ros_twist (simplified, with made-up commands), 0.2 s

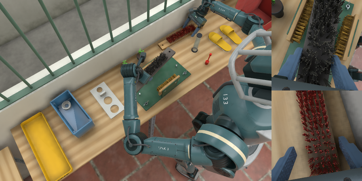R 518 -463 28, 18 48 -86, 94 -35 0, 78. L 493 45 186, -4 -50 -86, -100 8 -1, 51. Base. Camera 164 495 1166, 29 -32 -90, -79 -61 -4

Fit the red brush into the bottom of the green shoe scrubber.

right_twist: {linear: {x: 0.007, y: 0.025, z: -0.038}, angular: {x: 0.01, y: 0.01, z: 0.00}}
right_gripper: {position: 0.038}
left_twist: {linear: {x: 0.049, y: 0.220, z: 0.045}, angular: {x: 0.01, y: 0.00, z: 0.69}}
left_gripper: {position: 0.042}
cmd_vel: {linear: {x: 0.000, y: 0.000}, angular: {z: 0.00}}
